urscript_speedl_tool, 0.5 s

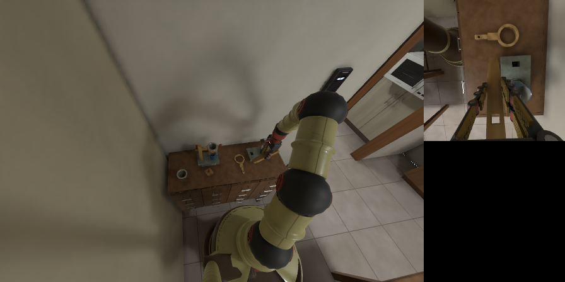R 386 882 524, -6 100 -2, -15 1 99, 33. Camera 1020, 0 81 59, 100 0 0

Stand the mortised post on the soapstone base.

speedl(in_tool([0.060, 0.072, -0.032, 0.00, -0.69, 0.00]), a=5)
rq_move(209)
